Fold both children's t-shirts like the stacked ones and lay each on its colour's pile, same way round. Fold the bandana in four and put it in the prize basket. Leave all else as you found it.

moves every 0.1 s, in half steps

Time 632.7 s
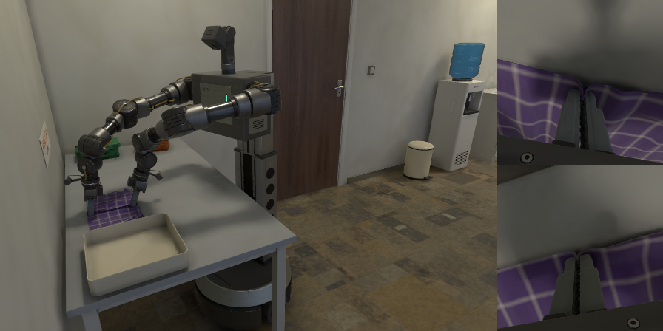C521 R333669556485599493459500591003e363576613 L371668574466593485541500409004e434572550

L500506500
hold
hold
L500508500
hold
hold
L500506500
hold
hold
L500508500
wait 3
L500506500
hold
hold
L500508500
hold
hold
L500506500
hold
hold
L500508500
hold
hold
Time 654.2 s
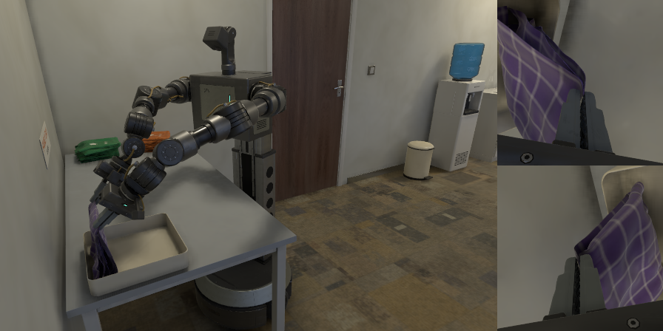C521 R372624492446570452567569525003e399557583 L391623455427568491441431459003e488560505

R527512514502500496500 L528514516
R525516516 L528514516502502496500
R525518516502500496500 L527516514502502496500
R526518513503500495500 L524518511502502496500
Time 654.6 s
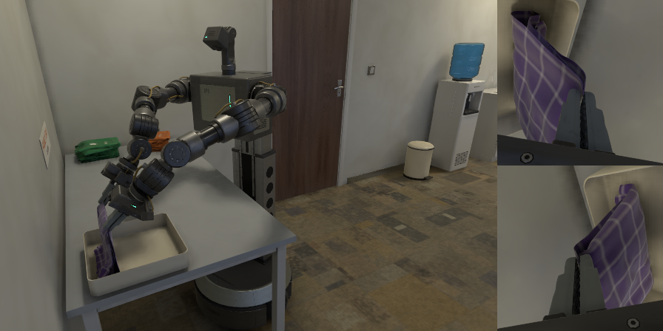C521 R376626495448571453569568526003e398557584 L396626457428569492439432459003e494559502

R526518513503500495500 L526520513503500495500
R524520514502500496500 L526520513503500495500
R524520514502500496500 L524518514502500496500
R524520514502498496500 L524520514502502496500
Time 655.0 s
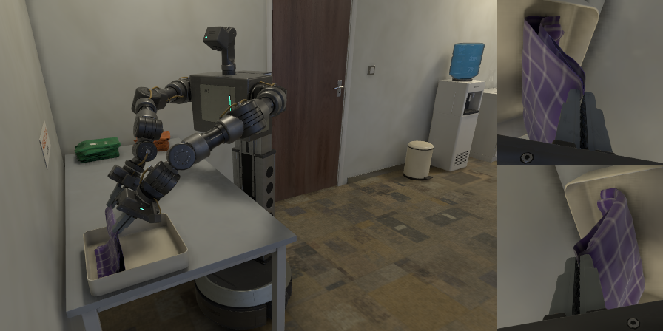C521 R382630497450574454571565527003e397559584 L401630460431572494437435457003e498559501

R526518513503498495500 L524520514502502496500
R524518514503500495500 L524520511503500495500
R524520514503500495500 L524518511502500496500
R526520513502500496500 L524518514501500494500
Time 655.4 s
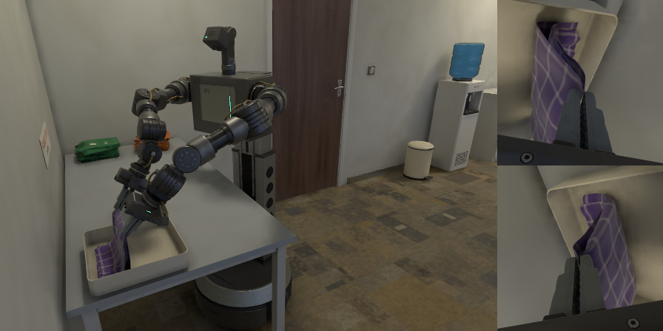C521 R387634500453576455573562529003e397560584 L406634462433574495434438457003e502559500

R523522512503500495500 L524522514502502493500
R526524513503500495500 L524524511502500493500
R524528514505500493500 L526528513501500492500
R526528513504498492500 L526528513501500492500
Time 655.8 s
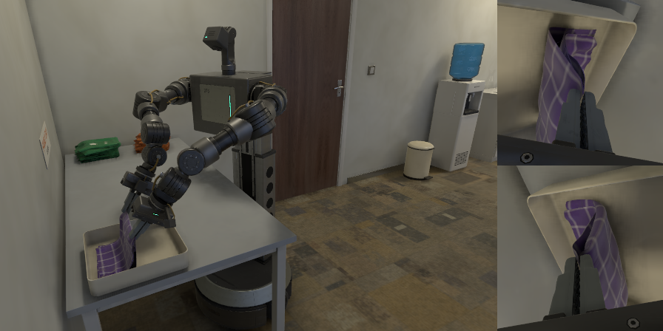C521 R391638502456578457575559530003e398563584 L410638464436577496432441456003e505560499

R524528514504498492500 L524528514502502490500
R524526514502498493500 L524528514502500490500
R524528514505500493500 L524528514501500492500
R524528514505500493500 L526528513501500492500
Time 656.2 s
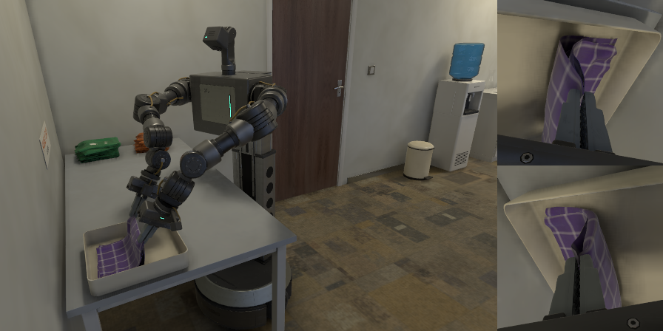C521 R397644505461582458578554533003e397566584 L416645467441581497428446456003e506560499

R526528513504500492500 L526528513502502493500
R526526513504498492500e504506499 L526526513504500492500
R520524512504500492500e503508500 L523524512502500490500
R520522512505498493500e503510500 L517522512501500492500
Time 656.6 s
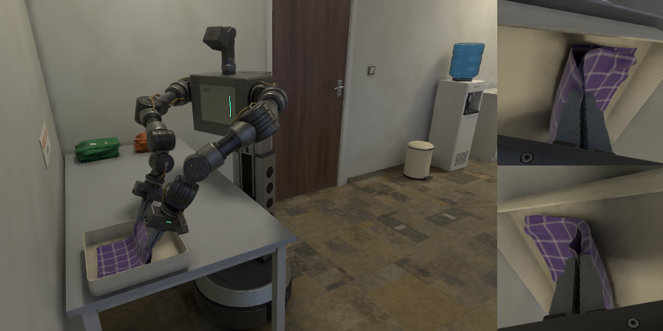C521 R401649507465585460580549534003e398568584 L420649469445583499426450455003e507561499

R517522512502500493500e498514501 L516522510501500492500
R518522509502498493500 L518522509501500492500
R518522509502500493500 L518520509501500492500
R518520509505500493500 L518522509501500492500
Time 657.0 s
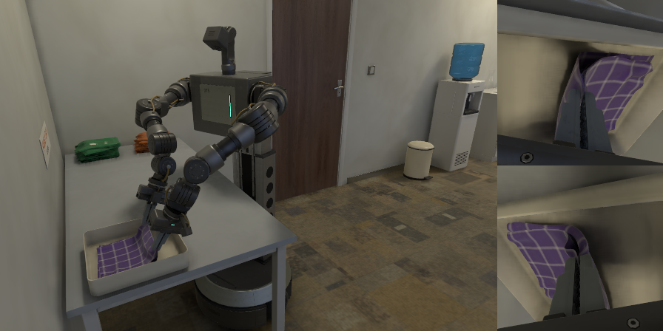C521 R405654509469587462582545536003e398570584 L423654471450587499423455455003e507562499

R519520511505500493500 L518522509501500492500
R518520509503498495500 L516520507501500492500
R509514505502498496500 L512512506
hold
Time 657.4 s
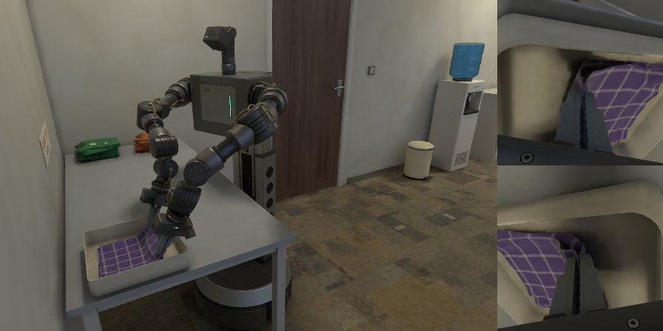C521 R408658510473589464583541537003e399573584 L427658473455589500420460455003e506563499

hold
hold
R505506503500500497500 L505506503502502499500
R511514507503500495500 L509514505502502496500
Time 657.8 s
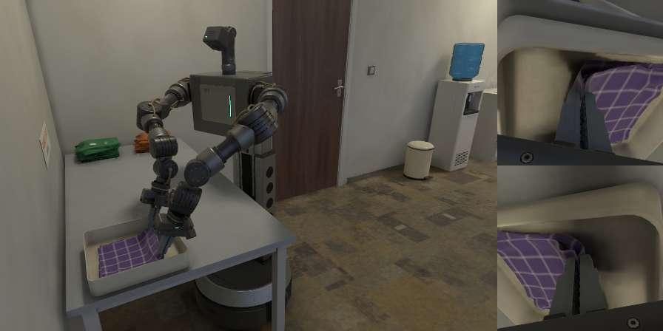C521 R408658511473589464584540537003e398573584 L427658473455589500420460455003e506563499

R513518510504500492500 L512518508502500493500
R515518509502500493500 L511518507504500492500
R511516507502500496500 L511516507
R509514505502500496500 L509514505503502495500
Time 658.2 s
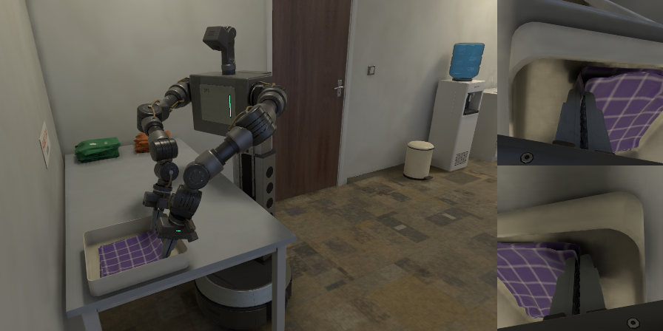C521 R411662512478591466585535538003e398575585 L430662474459591503418465455003e505564499

R508514504503500495500 L509514505
R508512504 L507512505502500496500
R505508503502498496500 L505510503
L501502502500500497500
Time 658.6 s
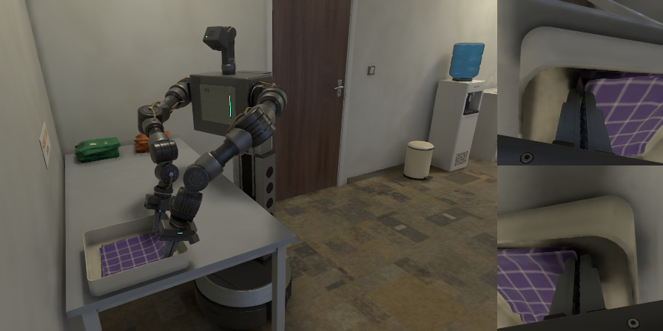C521 R413664513480592467586532539003e399577585 L431664475461592504417467455003e504565500

R498500501500500500500
hold
hold
hold
hold
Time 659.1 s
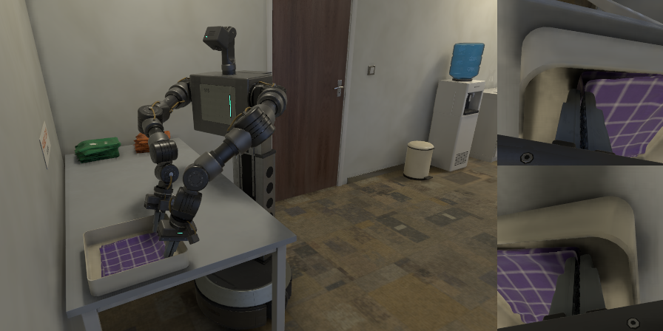C521 R412664513480592467586532539003e399577585 L431664475462592504417468455003e503565500

hold
L500500500
R500500500500500500508 L500500500500500500508
hold
L502500499
hold
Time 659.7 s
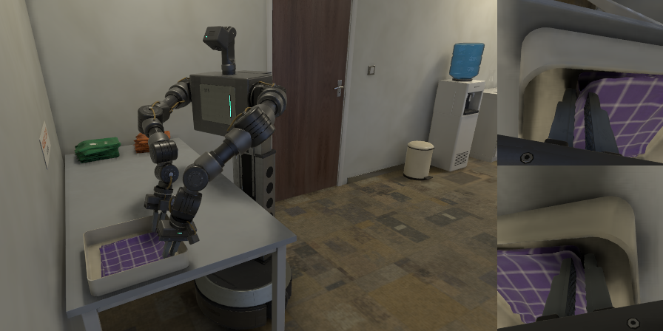C521 R412664513480592467586532539011e399577585 L431664475462592504417468455011e503565500

R500500500500500500509 L502500499500498500509
hold
R500498500
hold
